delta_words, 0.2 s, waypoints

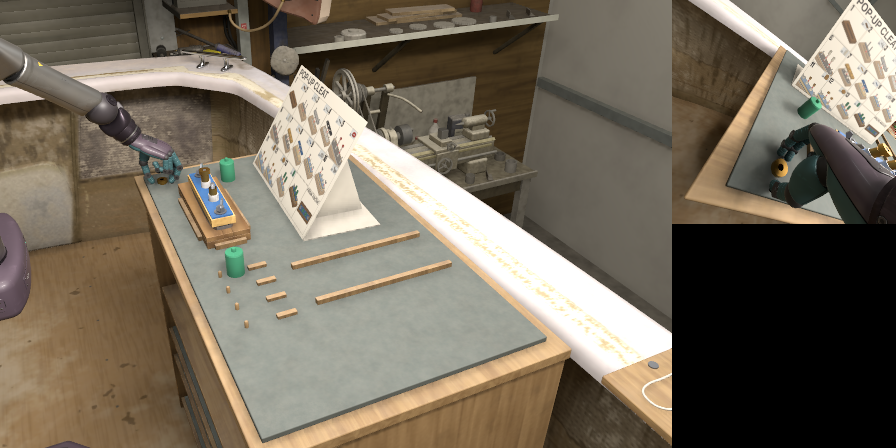R -454 765 1484, 0 100 0, 97 0 25, 35, tips 15 22 125, 23 72 125, 6 71 125, -10 40 66, -21 39 59. Base. Camera 792, 0 52 85, 100 0 0

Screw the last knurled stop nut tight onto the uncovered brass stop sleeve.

R right 0 close 10t500506500i500495500m500495500r500500500l500500500
